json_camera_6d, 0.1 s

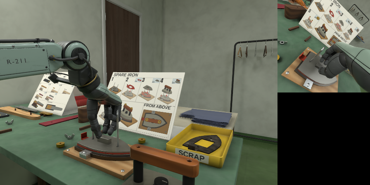R -115 124 572, 1 99 11, 54 -10 84, 20, tips 20 36 148, 30 75 150, 8 75 150, -13 51 68. Base. Camera 1108, 0 -99 -12
{"arm": {"position": [-0.115, 0.124, 0.572], "rotation": [-0.842, -0.056, 0.537, 0.540, -0.099, 0.836], "gripper": 0.020, "thumb": [0.020, 0.036, 0.148], "index": [0.030, 0.075, 0.150], "middle": [0.008, 0.075, 0.150], "ring": [-0.013, 0.051, 0.068]}, "base": [0.000, 0.000, 0.000]}

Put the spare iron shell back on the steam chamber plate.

{"arm": {"position": [-0.114, 0.086, 0.566], "rotation": [-0.842, -0.056, 0.537, 0.540, -0.099, 0.836], "gripper": 0.040, "thumb": [0.020, 0.025, 0.148], "index": [0.030, 0.087, 0.150], "middle": [0.008, 0.087, 0.150], "ring": [-0.013, 0.048, 0.076]}, "base": [0.000, 0.000, 0.000]}
